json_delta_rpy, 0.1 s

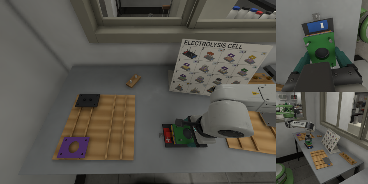R 582 -32 63, 0 -1 -100, -100 -5 0, 83. Base. Camera 511 197 528, 52 2 -85, 3 -100 0

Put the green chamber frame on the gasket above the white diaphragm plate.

{"arm": {"grip": 1.00}}
